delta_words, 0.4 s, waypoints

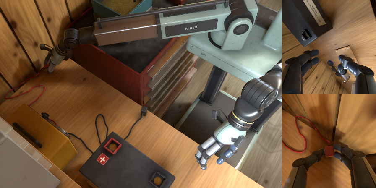R -435 991 732, -63 77 -1, -2 0 100, 19, tips 0 -17 145, 12 19 146, -12 19 146. L 202 757 222, -32 85 -42, 88 43 20, 50, tips 0 34 145, 12 -33 146, -12 -33 146. Camera 1030, 0 86 51, 100 0 0

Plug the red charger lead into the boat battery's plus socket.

R right 7 up 26 near 9 close 15t500516493i500486495m500486495 L right 0 open 1t500500500i500500500m500500500
